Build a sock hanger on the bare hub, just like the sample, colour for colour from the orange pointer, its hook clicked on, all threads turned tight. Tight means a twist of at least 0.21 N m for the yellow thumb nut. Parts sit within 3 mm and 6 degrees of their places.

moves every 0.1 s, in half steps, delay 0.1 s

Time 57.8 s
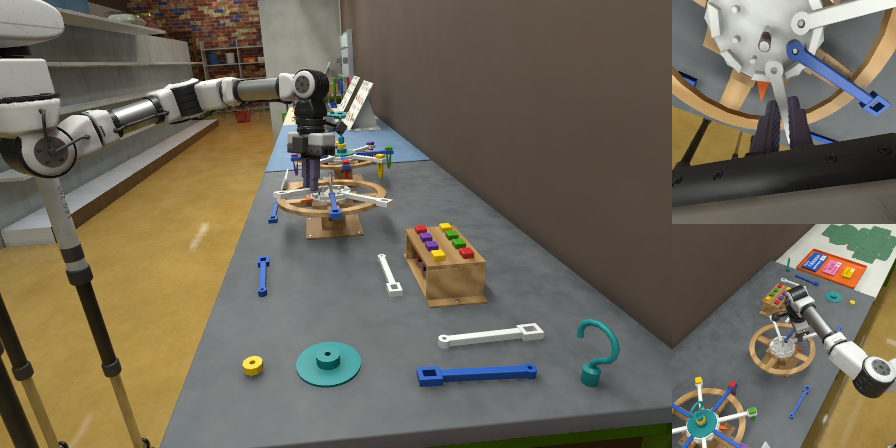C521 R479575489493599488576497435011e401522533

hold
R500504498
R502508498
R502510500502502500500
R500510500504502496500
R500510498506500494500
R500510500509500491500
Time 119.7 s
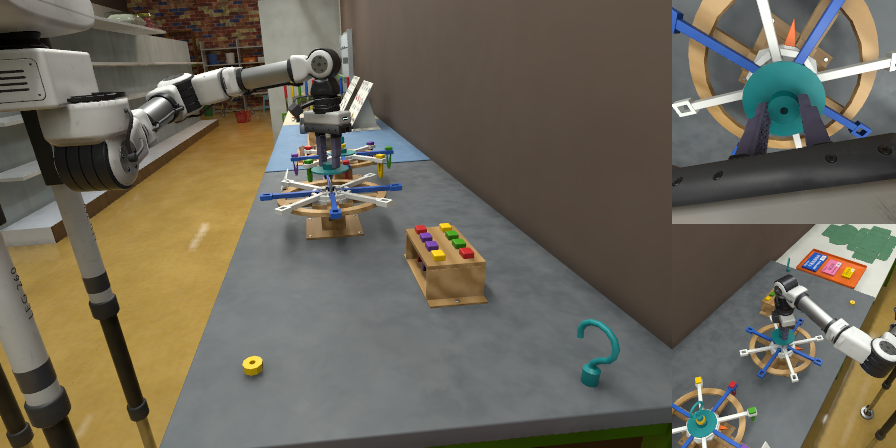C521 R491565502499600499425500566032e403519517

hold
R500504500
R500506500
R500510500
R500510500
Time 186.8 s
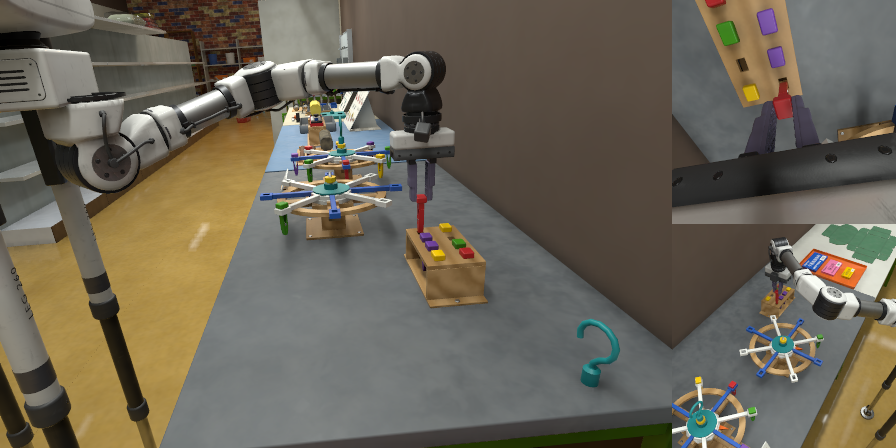C521 R536568445501600500400501494019e457515490

R474436508
R451450520
R422470531
R398486540500500500500
R386502544
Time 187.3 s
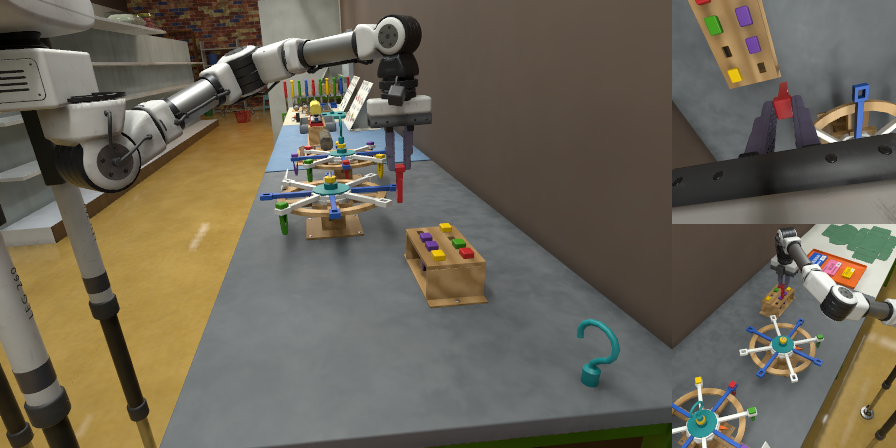C521 R523555450501600500400501494019e449507494

R386514544
R394524540499498502500
R406526534
R435524525
R462518513
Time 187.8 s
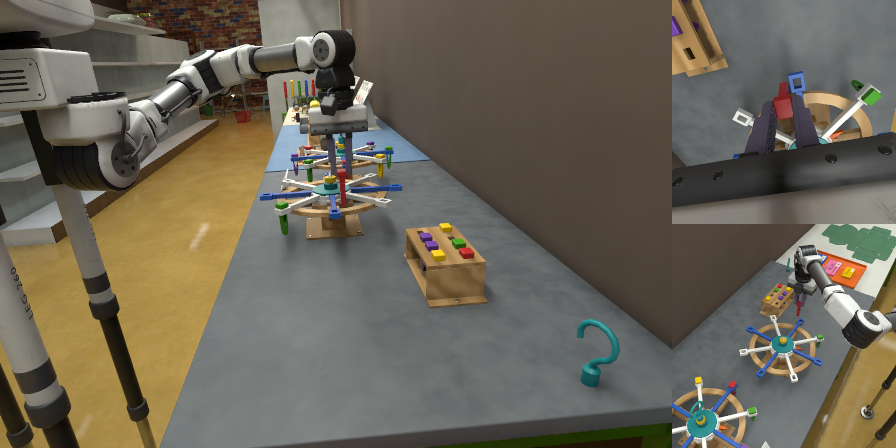C521 R496560460501600500400501494019e423507509

R485510506
hold
R500500500
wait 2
R500502500
R500506500501500498500
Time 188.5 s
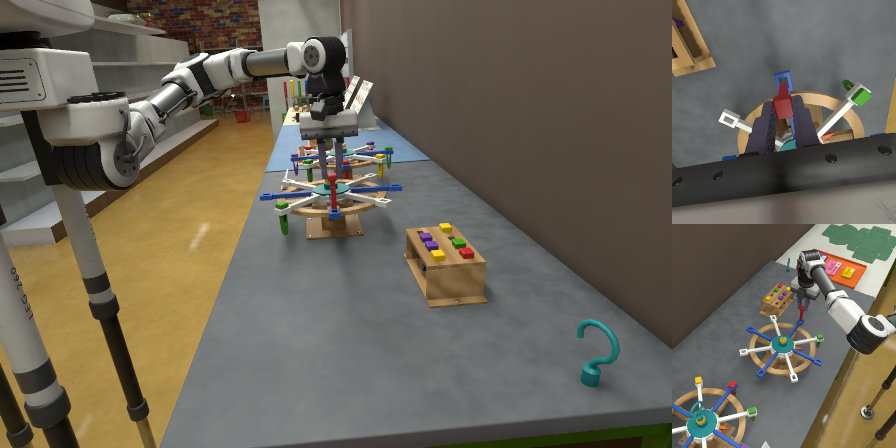C521 R493561461500600500400500494019e418509511

R500508500
R500510500
R500510500
R500512500
R500512500
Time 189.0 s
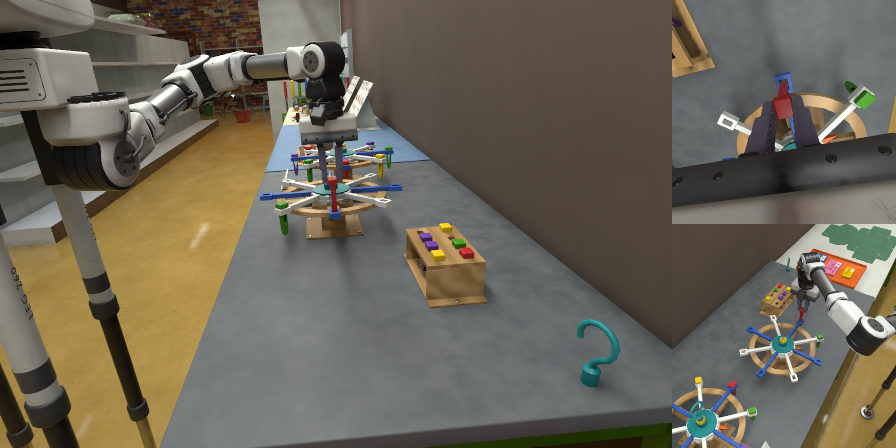C521 R493564461501600500400501493019e418509512

R500512500
R500510500
R500510500
R500512500
R500512500
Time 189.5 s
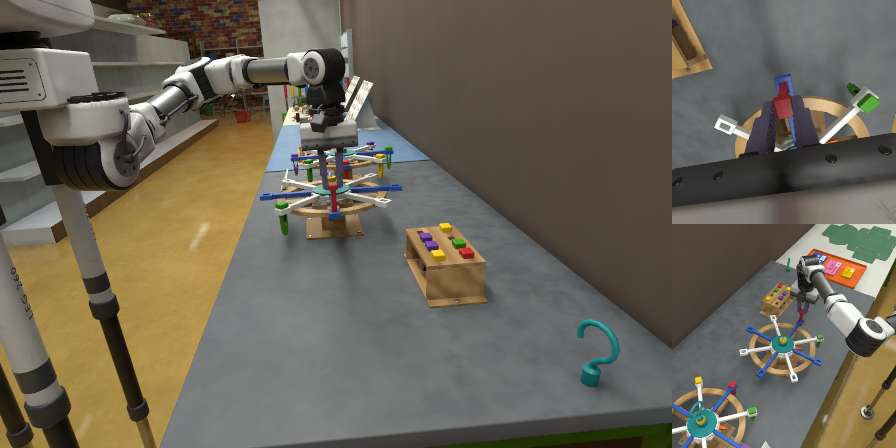C521 R493567461501600500400501493019e418511512

R500510500
R500510500
R500512500
R500512500
R500512500
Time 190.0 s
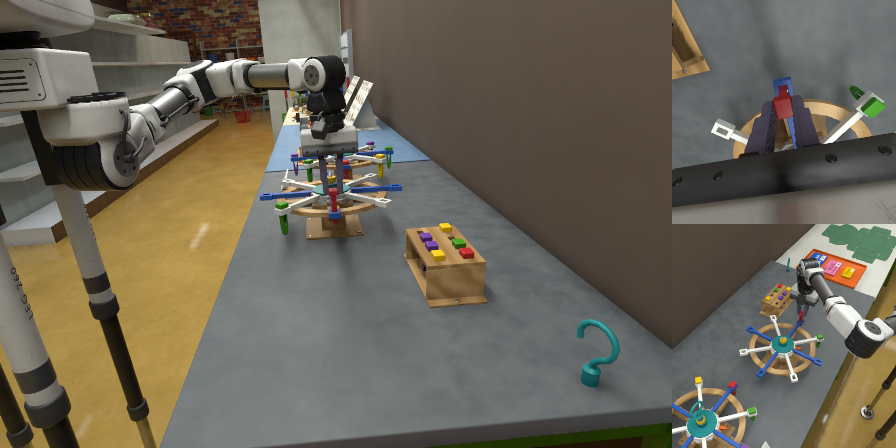C521 R493570461501600500400501494019e418512512

R500512500
R500510500
R500510500
R500512500502500501500
R500512500
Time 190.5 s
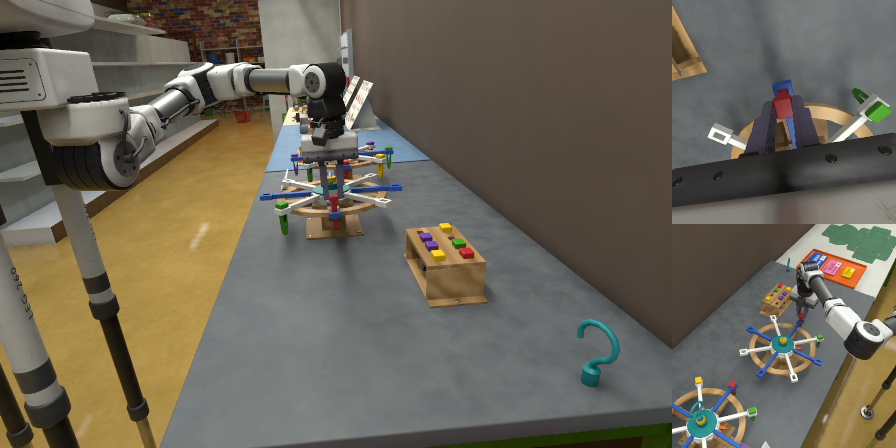C521 R493573461501600500400501494019e418514513

R500510500
R500510500
R500512500
R502512501
R502512501
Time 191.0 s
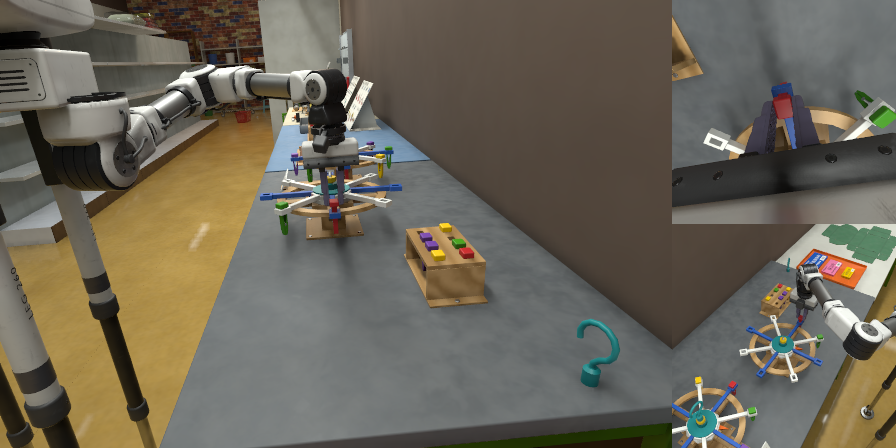C521 R493576461501600501400501494019e419515513

R500512500
R500512500
R500510500
R500508500
R500508500
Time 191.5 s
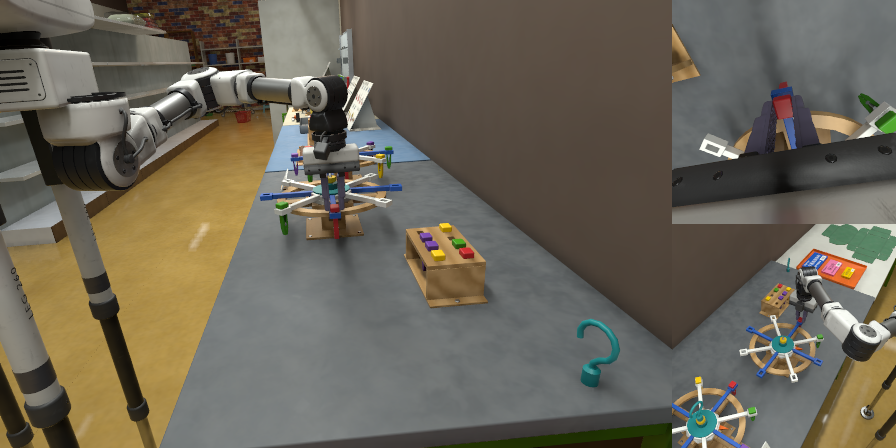C521 R493579461501600501400501494019e419516513

R500500500
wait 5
R500500500500500500512
hold
hold
hold
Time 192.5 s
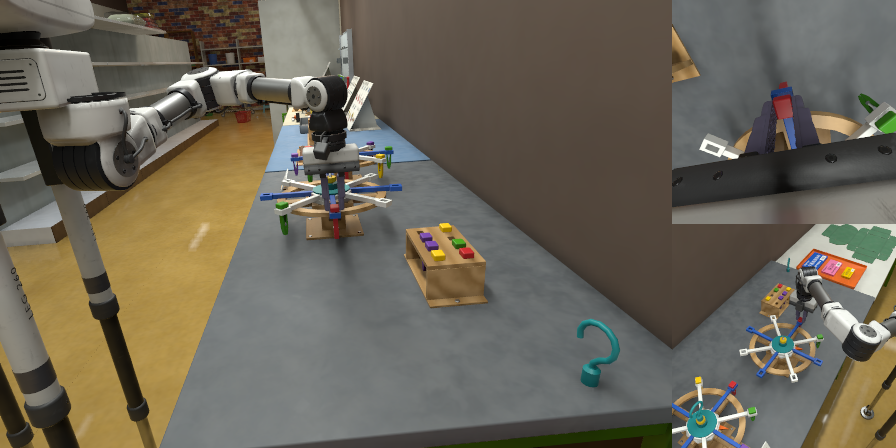C521 R493579461501600501400501494019e419516513

hold
hold
R500496500
R503488499
R512478496
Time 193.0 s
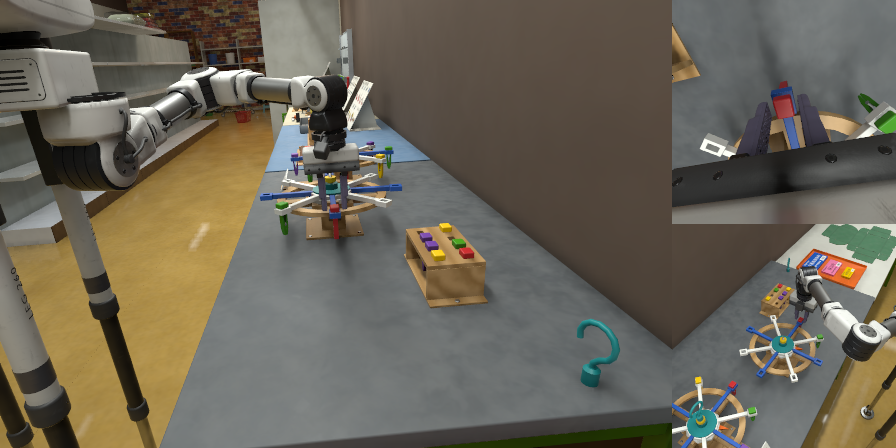C521 R493578461501600501400501494031e419516513

R530472491
R558474486
R586482476
R605492470
R612502468498500499500
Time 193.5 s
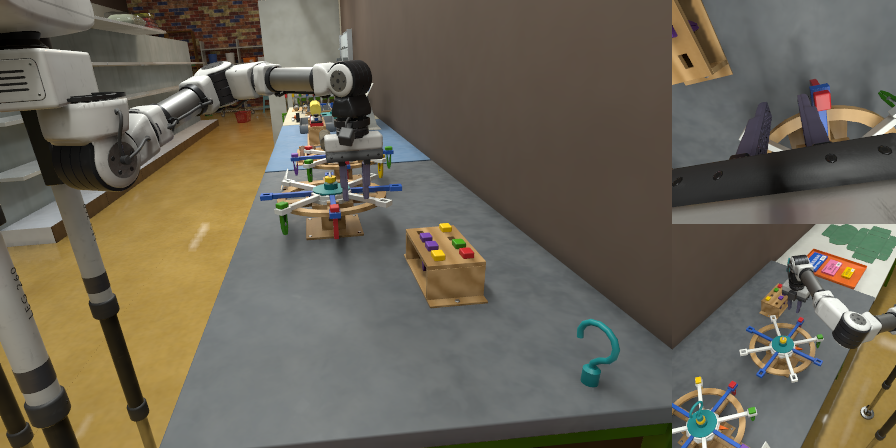C521 R507572457500600501400500493031e430514509

R614510469
R614518469500498500500
R611524470
R604530472500500500500
R585528478
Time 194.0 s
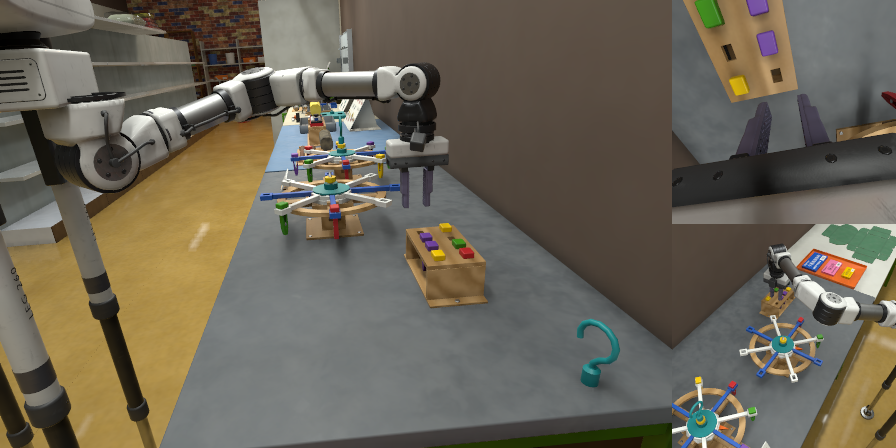C521 R537576449500600500400500493031e455518493

R560522484
R537514491
hold
hold
hold
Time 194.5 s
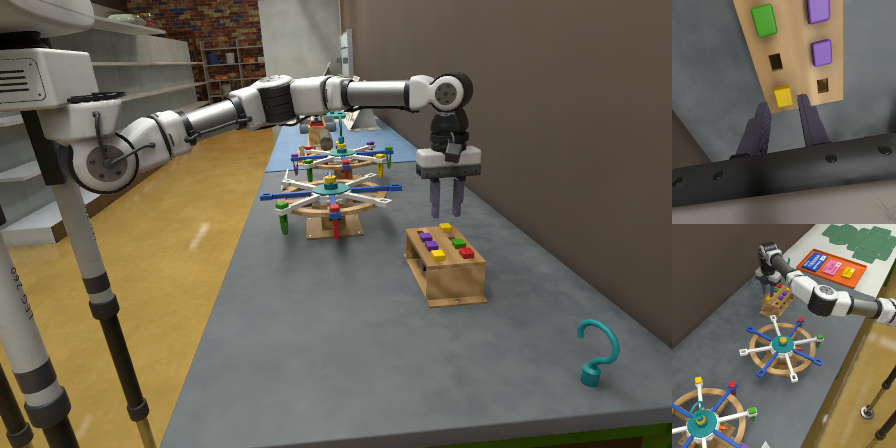C521 R549579446500600500400500493031e466522482

hold
R500508500
R502516501
R502526501500502500500
R502530501
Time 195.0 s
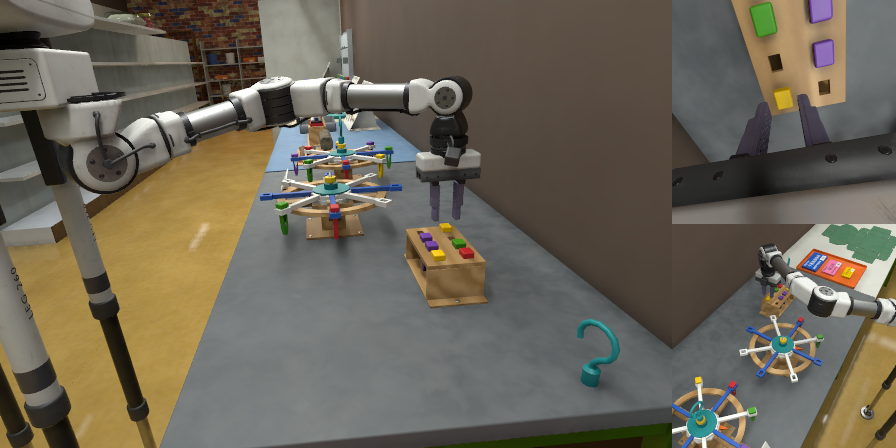C521 R549582446501600500400500493031e466523482

R500526500
R501516498
R501508498
hold
hold
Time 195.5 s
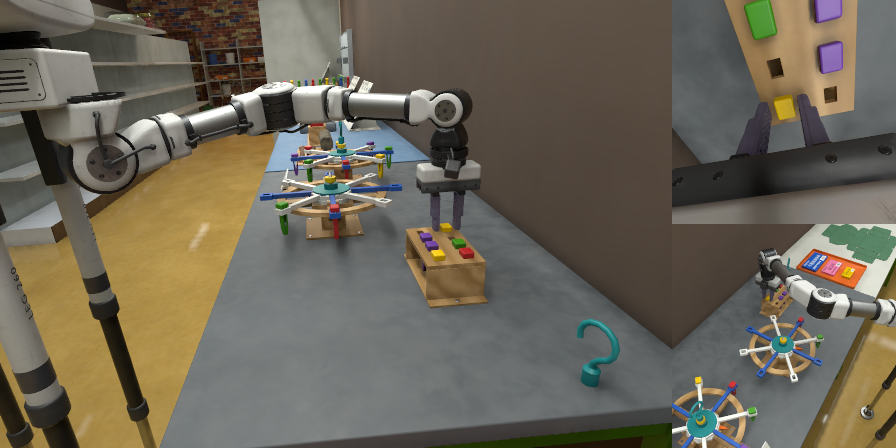C521 R549586446501600500400501494031e466525482

R500500500500500500469
hold
hold
hold
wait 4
R500488500
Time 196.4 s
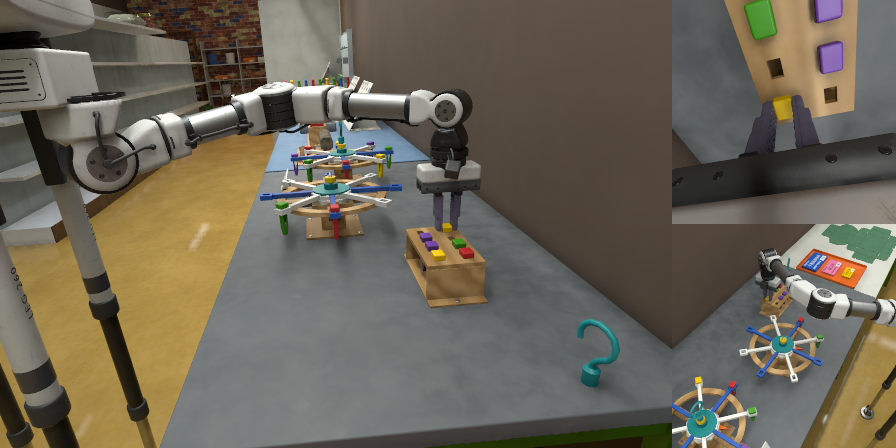C521 R549586446501600500400501494019e466525482

R498472499
R498450499
R500434500
R499422502
R497420501
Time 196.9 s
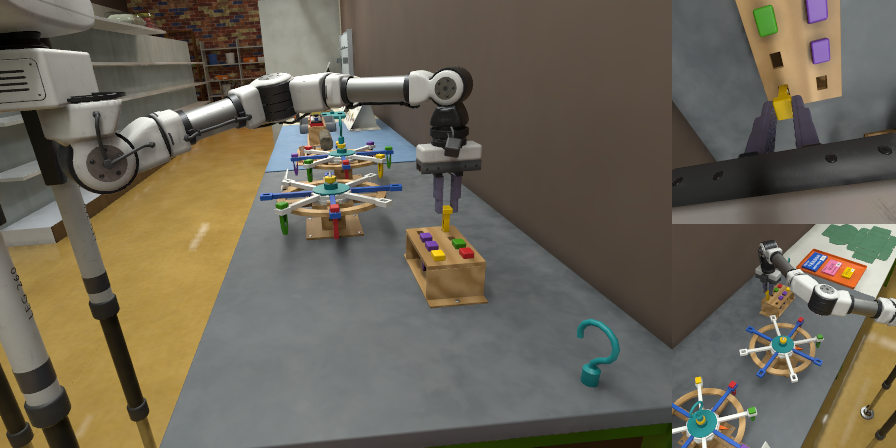C521 R549575446501600500400501494019e466521482

R495420503500498500500
R490426509500492500500
R470442532500474500500
R446460556500458500500
R425484578500442500500
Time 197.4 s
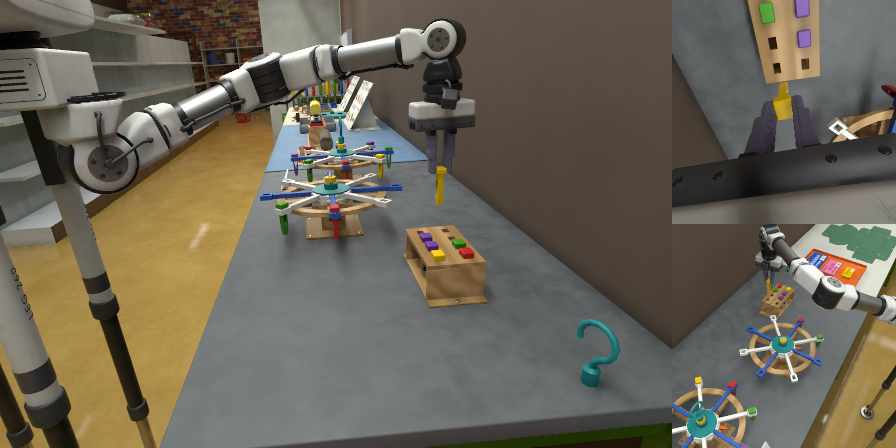C521 R544557450501600500402501481019e462511482

R413504589499432502500
R414518587499430502500
R421524577499438502500
R444524555500456500500
R468518533500474500500
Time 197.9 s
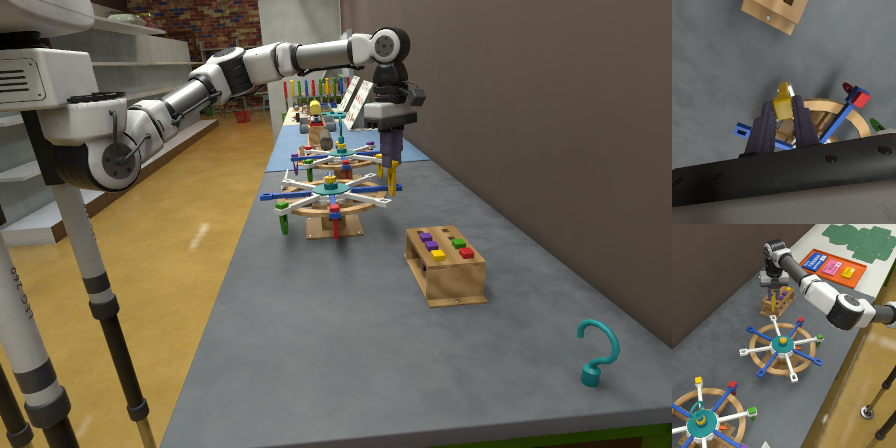C521 R523559471500600500427500431019e440507501

R487510515500488500500
hold
hold
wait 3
R502502501499500502500
R503502503501500503500
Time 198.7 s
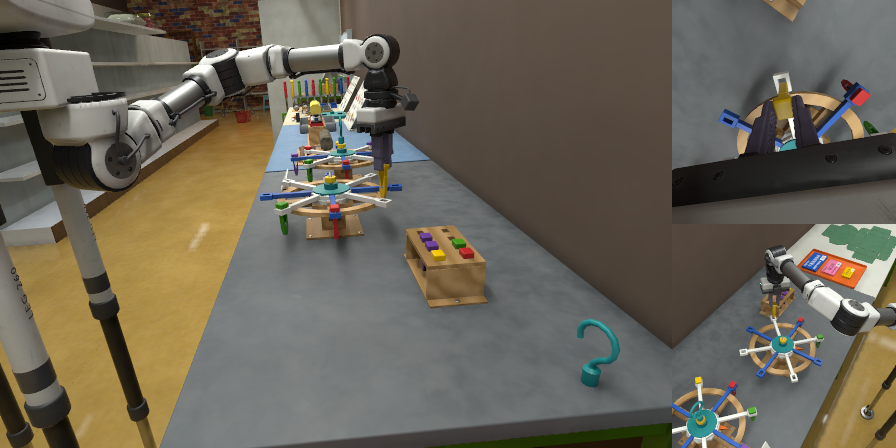C521 R521561474501600500433500426019e435507504

R503502503
R502504501
R500506500
R500510500
R499512502
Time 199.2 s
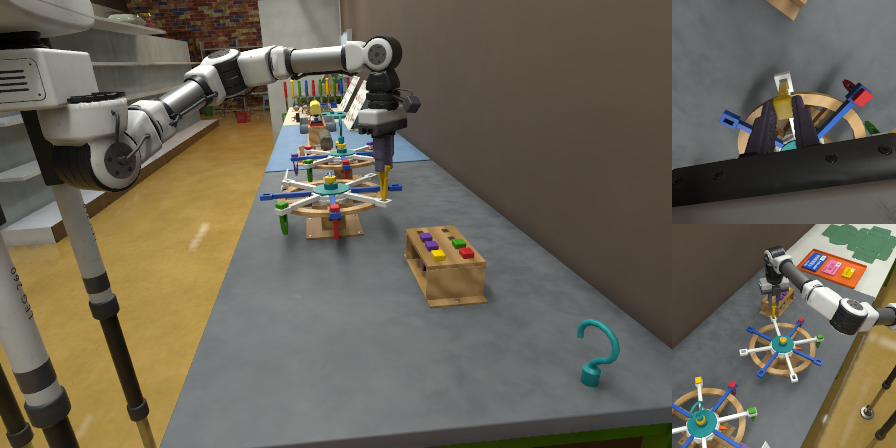C521 R521562474500600501433500426019e436508503

R500512500
R500510500
R500510500
R500512500
R500512500
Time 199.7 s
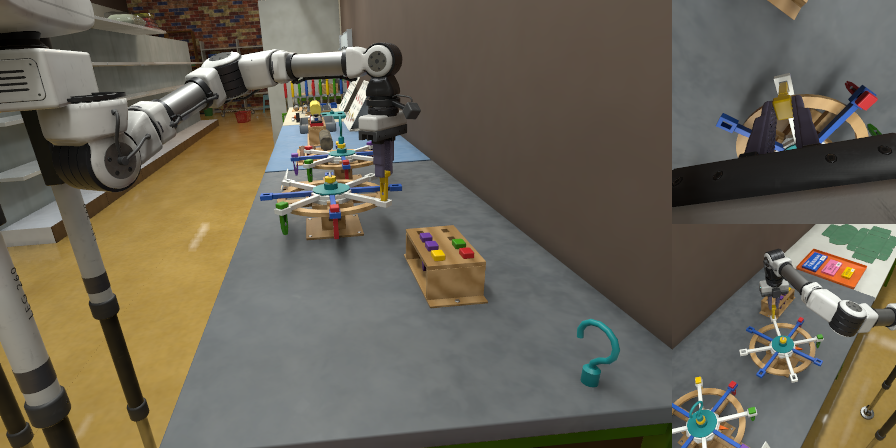C521 R521565475499600501433500426019e436509504

R500510500
R500510500
R500512500
R500512500
R500512500
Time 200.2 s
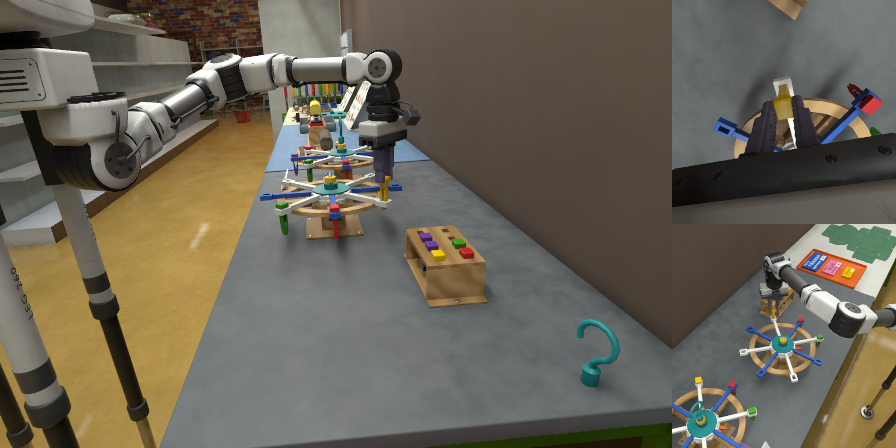C521 R521568475500600501433500426019e436510504

R500512500
R500512500
R500510500
R501510498
R501510498
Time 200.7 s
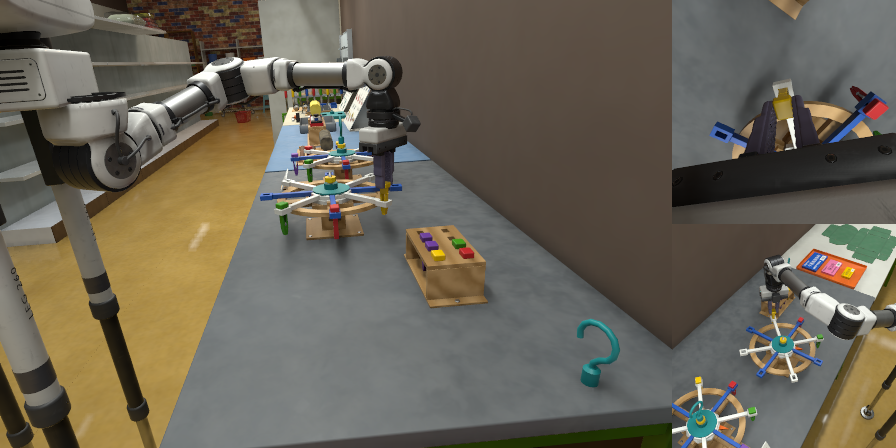C521 R521571475499600501433500426019e437512505

R501512498
R502512501
R502512501
R500512500
R501512498
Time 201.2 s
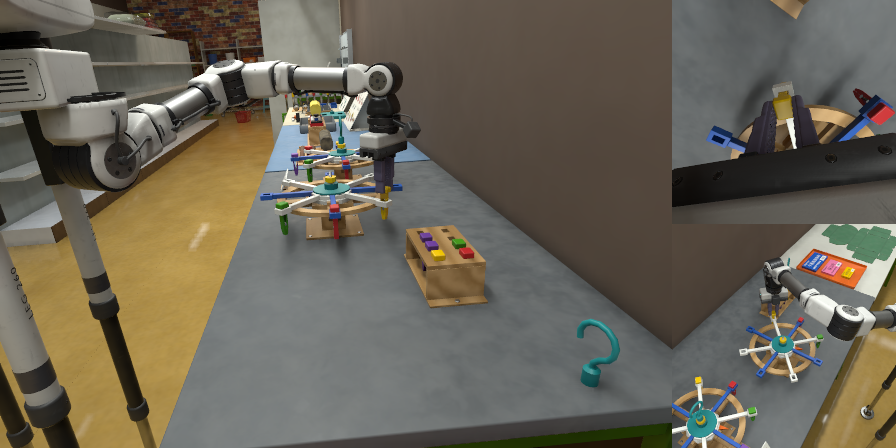C521 R521574475499600501433500426019e437513505

R501512498
R503512499
R503512499
R503512499
R501512498500500500500
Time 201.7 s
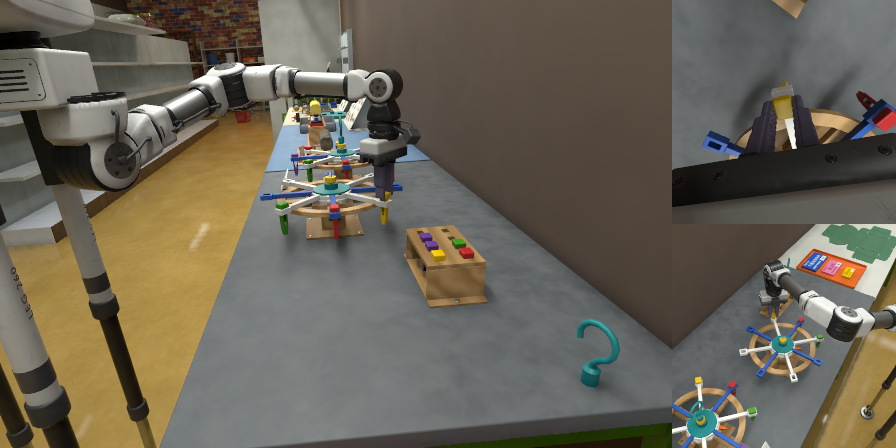C521 R521577475499600501433500426019e437514505

R501510498
R503508499
R500500500500500500500
hold
hold
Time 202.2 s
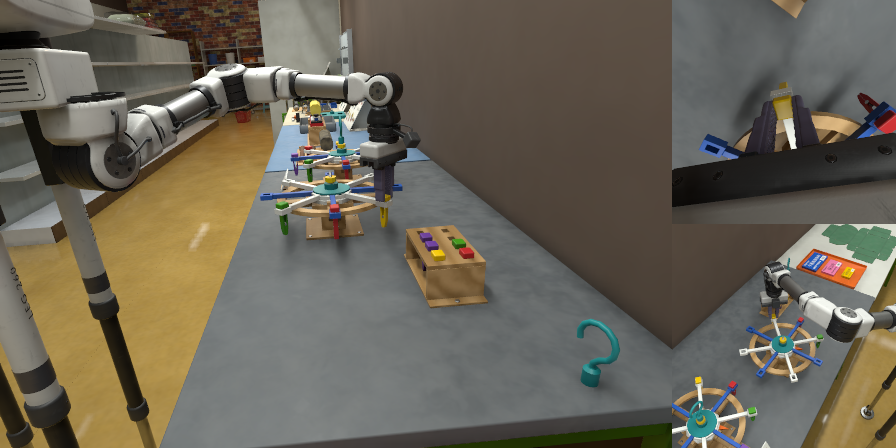C521 R521579475499600501433500426019e437515505

R502500501
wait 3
R504500501
R505500504498498499500
R507500504498496499500
R507500504501494498500
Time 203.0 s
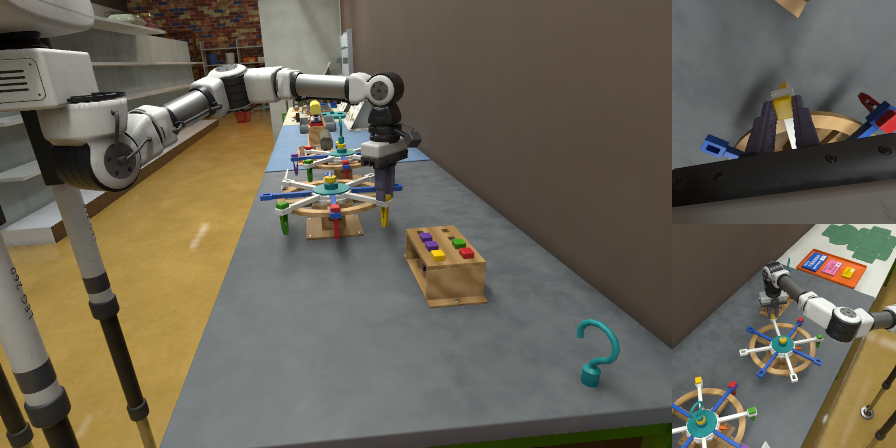C521 R521579475499600501434499425019e438515505

R506500502
hold
hold
R500500500500500500500
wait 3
R500500500500500500512
hold
hold
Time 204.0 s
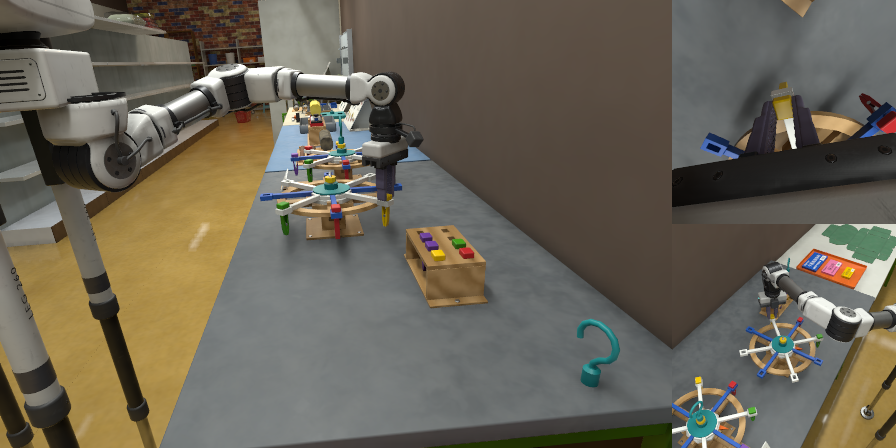C521 R522579476499600501436500424019e438515505

hold
hold
R503492499
R506482494498502499500
R514474477498510499500
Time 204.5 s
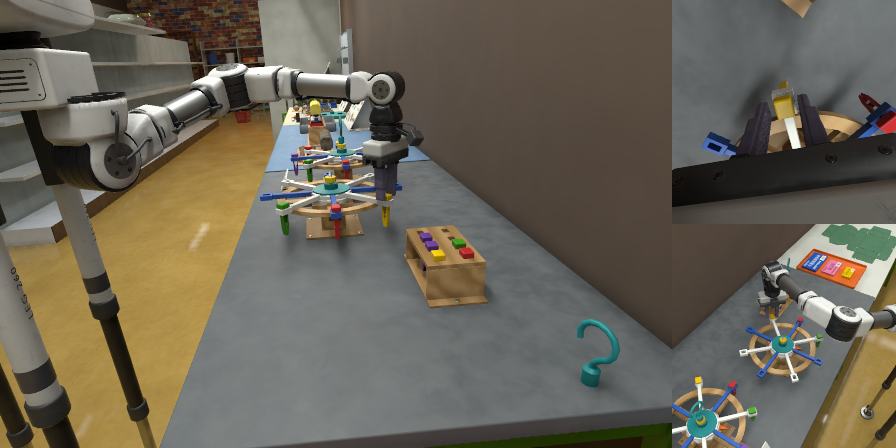C521 R522578476499600501435500424031e438515505

R525470458500520500500
R538478430500532500500
R551488412500540500500
R556500401500544500500
R558506397498546499500
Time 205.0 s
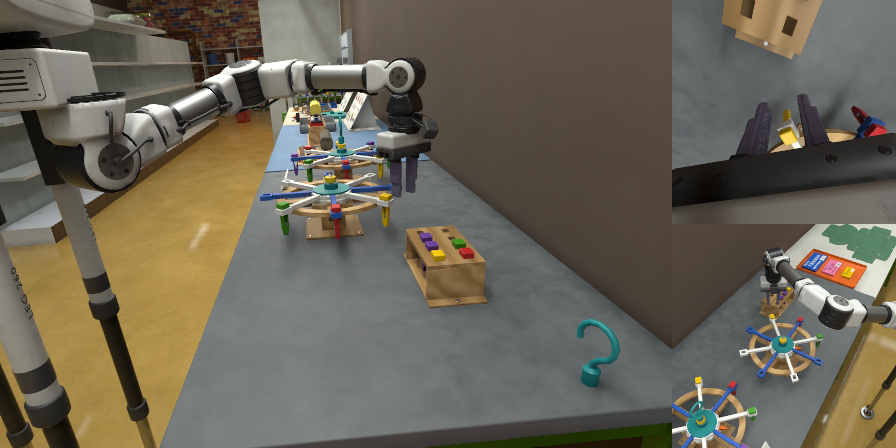C521 R532572460499600501418500443031e448514498

R558514395498548499500
R558520397498548499500
R553528404499544497500
R548528415499538497500
R536524436500528500500
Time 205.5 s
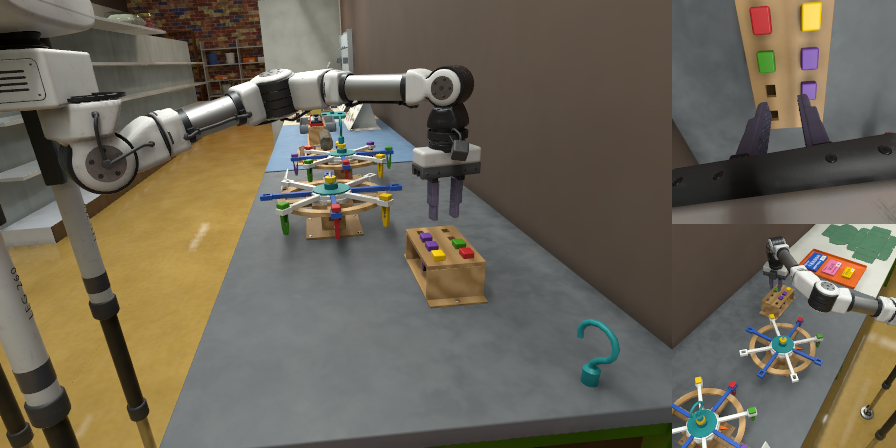C521 R546577433500600500402500481031e467519480

R522516459500518500500
R510508482501510498500
hold
hold
R500500500
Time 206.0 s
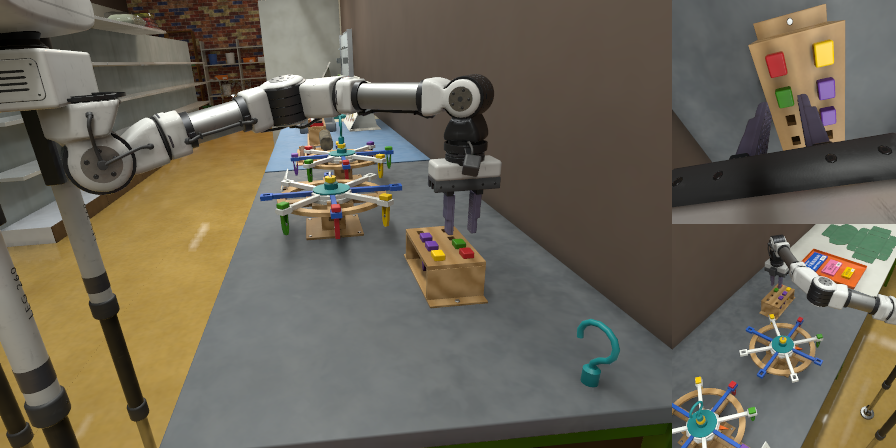C521 R550580426500600500400500493031e473522471

hold
R500504500
R499510502
R499518502
R499526502
R498526499
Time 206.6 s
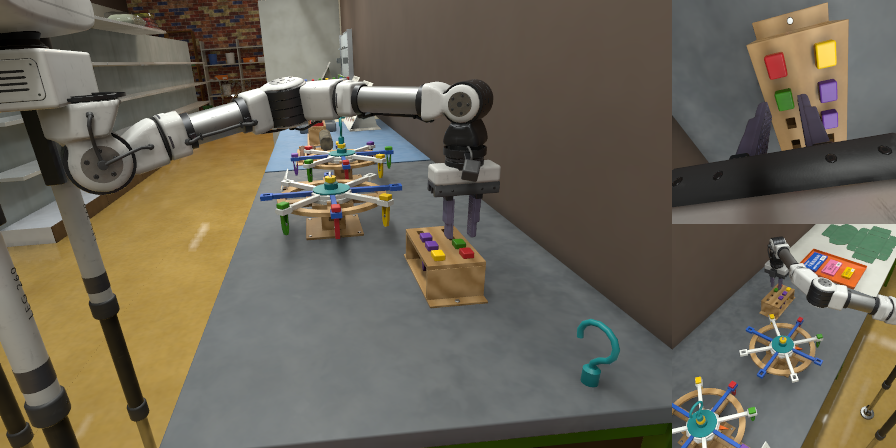C521 R550583426500600500400500493031e473523471

R500520500
R500512500
hold
hold
R500500500498502499469
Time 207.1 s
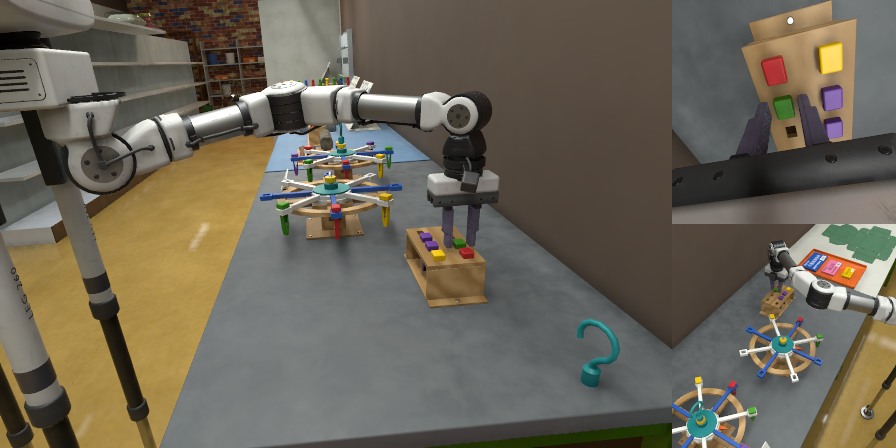C521 R550586426500600500400500493031e473525472

hold
R500500500500500500500
hold
hold
hold
